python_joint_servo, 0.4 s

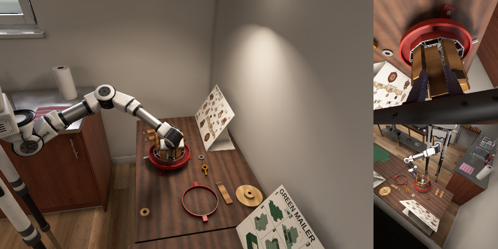R joints -3 108 115 81 95 96 45, 803 -206 956, 29 53 -80, -88 48 0, 32. Torso joints 670. Base. Camera 302 -956 1730, 52 64 -57, 79 -62 2
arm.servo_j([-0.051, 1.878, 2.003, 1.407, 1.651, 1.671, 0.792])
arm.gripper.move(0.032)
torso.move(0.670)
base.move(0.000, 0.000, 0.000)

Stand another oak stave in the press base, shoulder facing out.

arm.servo_j([-0.031, 1.852, 2.005, 1.343, 1.618, 1.697, 0.825])
arm.gripper.move(0.000)
